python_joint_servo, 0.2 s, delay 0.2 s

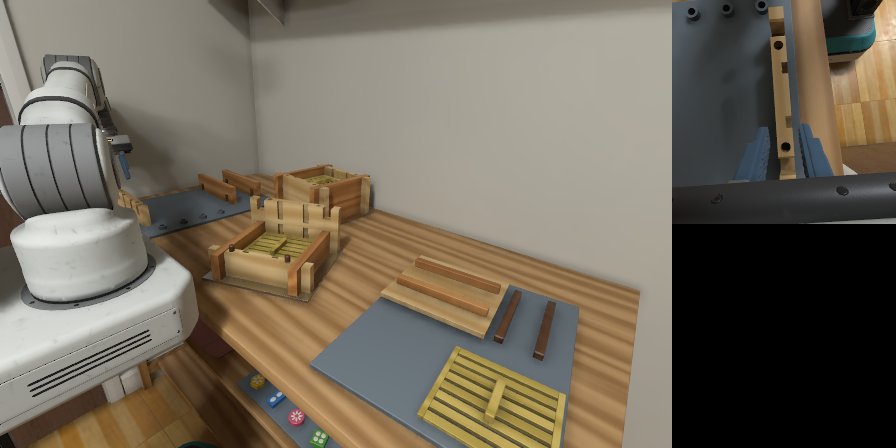R joints -73 70 37 -7 98 -16, 279 624 123, -1 -44 -90, -100 1 0, 28. Torso joints 546. Base. Camera -15 -554 413, 68 62 -39, 68 -73 2
arm.servo_j([-1.274, 1.223, 0.646, -0.123, 1.705, -0.274])
arm.gripper.move(0.028)
torso.move(0.546)
base.move(0.000, 0.000, 0.000)

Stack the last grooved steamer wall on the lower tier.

arm.servo_j([-1.254, 1.087, 0.993, -0.128, 1.496, -0.258])
